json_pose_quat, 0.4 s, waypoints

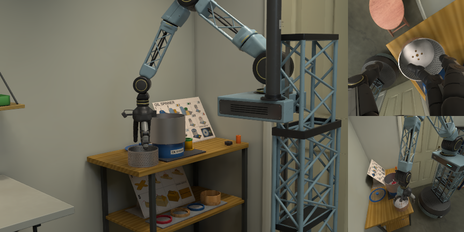R 643 204 122, 1 0 -100, 81 -59 1, 62, tips 0 -73 176, 30 93 177, 0 13 178, -30 93 177. Camera -914 1641 569, 68 -72 -15, -73 -68 -2
{"arm": {"position": [0.643, 0.204, 0.122], "rotation": [0.002, 0.892, 0.452, 0.004], "gripper": 0.062, "thumb": [0.000, -0.073, 0.176], "index": [0.030, 0.093, 0.177], "middle": [0.000, 0.013, 0.178], "ring": [-0.030, 0.093, 0.177]}}

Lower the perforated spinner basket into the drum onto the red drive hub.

{"arm": {"position": [0.642, 0.204, 0.062], "rotation": [0.002, 0.892, 0.451, 0.005], "ring": [-0.030, 0.093, 0.178]}}
